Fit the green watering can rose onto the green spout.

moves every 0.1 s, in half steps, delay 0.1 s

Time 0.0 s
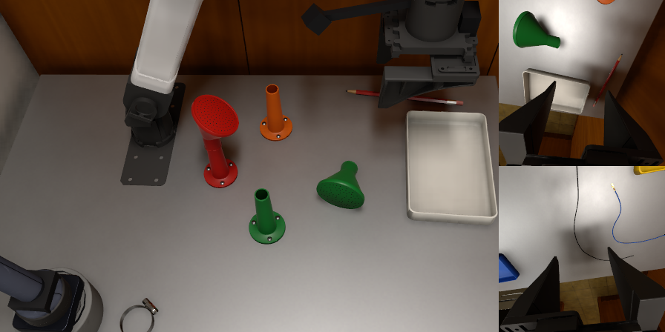C557 R514641225499600501510499600075 L528640372499600499511501599075

hold
L498500495500508500500
L492500486501522503500
L488502476503542503500
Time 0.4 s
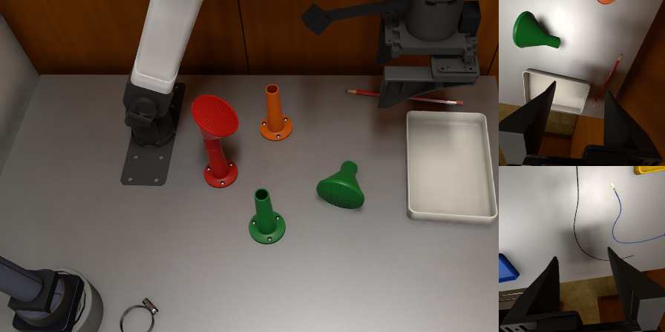C557 R514641225499600501510499600075 L528640372500600499511501599075

L479504464502562505500
L473506458504574506500
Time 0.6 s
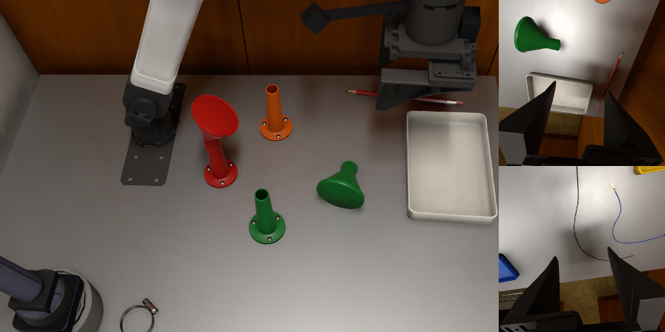C557 R514641225499600501510499600075 L528640371499600500518501598075

L471506459504578506500
L473502459502578505500
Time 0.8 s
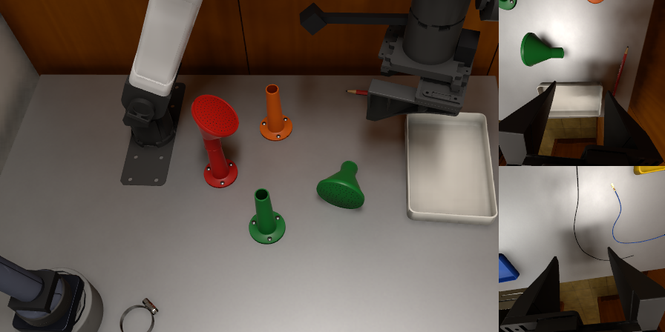C557 R514641225499600501510499600075 L526642367497600501542500591075

L475500458503580503500
L477500459503580503500
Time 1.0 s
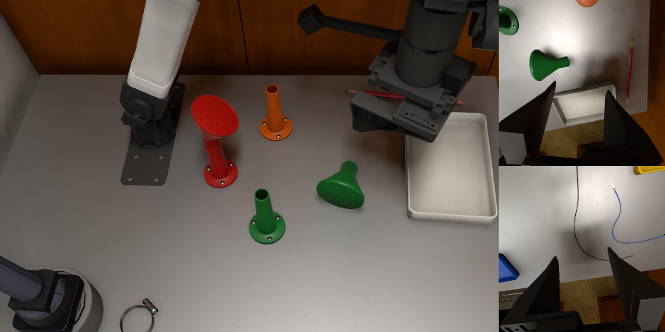C557 R514641225499600501510499600075 L524642364495600502556501583075

L477502459503580503500
L477506459502580505500
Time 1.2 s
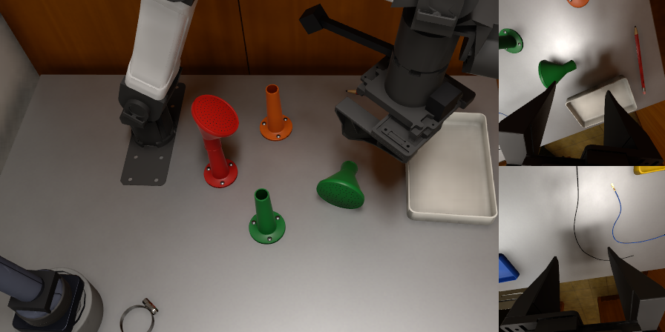C557 R514641225499600501510499600075 L522643359494600505578502563075

L477508459502580505500
L477510459502580505500
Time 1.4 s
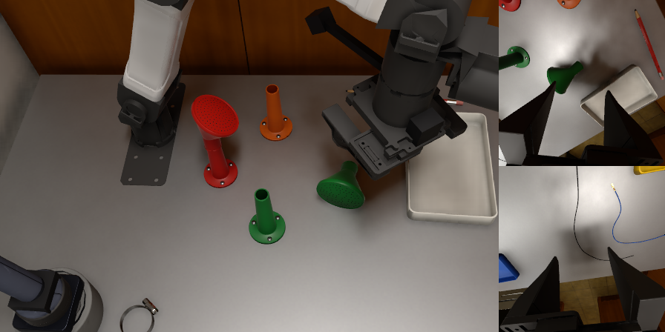C557 R514641225499600501510499600075 L520643356493600507590503543075

L475510458502580505500
L475514460502576505500
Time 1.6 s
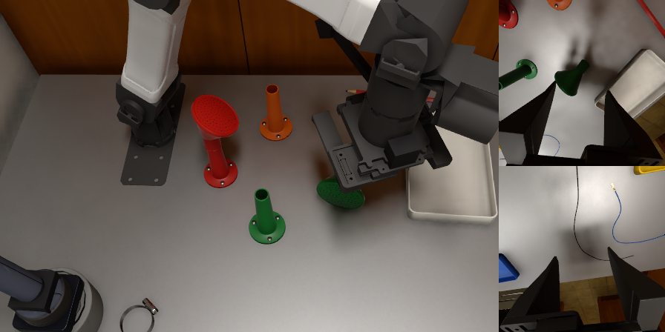C557 R514641225499600501510499600075 L518645352493599509598505520075

L476516463502570507500
L477520470502558505500
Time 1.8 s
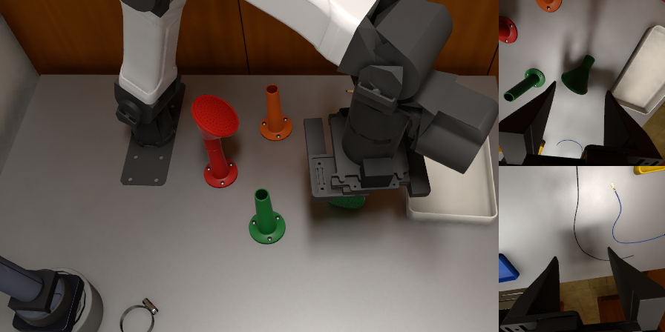C557 R514641225499600501510499600075 L515646348493599511600507497075

L481524478501546503500
L486520486500532500500
